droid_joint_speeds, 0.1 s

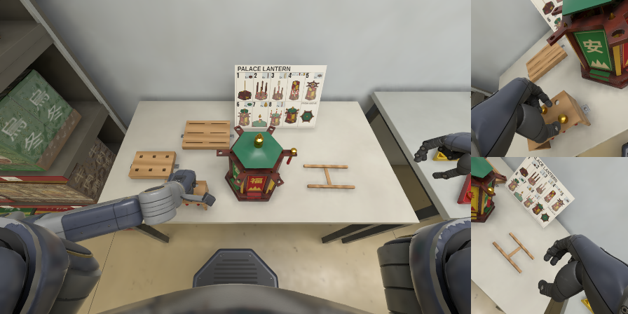R joints 101 58 -52 96 79 -95 -34, 343 -506 333, 0 0 -100, 97 25 1, 36, tips 14 21 124, 24 72 125, 6 72 125, -9 40 66, -21 39 60. L joints 70 56 -129 129 4 -76 77, 343 146 160, 0 0 -100, -100 3 0, 18, tips 15 -24 124, 15 -70 125, 7 -44 74, -10 -41 66, -22 -39 60. Torso joints 686. Base. Head 0 57. Camera 101 0 754, 54 0 -84, 0 -100 0

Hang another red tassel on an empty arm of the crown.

[0.00, 0.04, 0.03, 0.01, 0.03, -0.03, 0.03, 0.62, 0.000, 0.000, 0.000, 0.000, 0.000, 0.000, 0.000, 0.000, 0.000, 0.000, 0.000, 0.000, 0.000, 0.000, 0.000, 0.06, -0.09, -0.23, -0.31, -0.17, 0.26, 0.14, 0.82, 0.000, 0.000, 0.000, 0.000, 0.000, 0.000, 0.000, 0.000, 0.000, 0.000, 0.000, 0.000, 0.000, 0.000, 0.000, -0.017, 0.000, 0.000, 0.00, 0.00, 0.00]
